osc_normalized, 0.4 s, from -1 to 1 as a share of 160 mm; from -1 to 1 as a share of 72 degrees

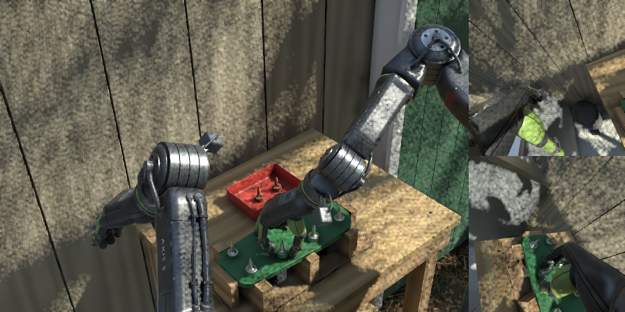R 443 -40 88, -1 0 -100, 95 31 -1, 24, tips 15 27 124, 24 66 126, 6 67 125, -10 40 66, -21 39 60. L 549 204 258, 0 0 -100, -100 0 0, 96, tips 15 12 123, 21 -106 124, 4 -106 125, -13 -107 122, -28 -104 102. Base. Camera 32 691 918, 46 -67 -59, -85 -53 -6

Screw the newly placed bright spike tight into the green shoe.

[0.009, 0.002, 0.005, -0.005, -0.004, -0.071, 0.61, 0.002, 0.002, -0.001, -0.003, -0.050, -0.002, 0.000, -0.051, 0.004, 0.000, 0.000, 0.008, 0.004, -0.007, 0.003, 0.000, 0.000, 0.000, 0.000, 0.000, 0.000, -1.00, 0.000, 0.000, 0.000, 0.000, 0.000, 0.000, 0.000, 0.000, 0.000, 0.000, 0.000, 0.000, 0.000, 0.000, 0.000, 0.000, 0.000, 0.000]
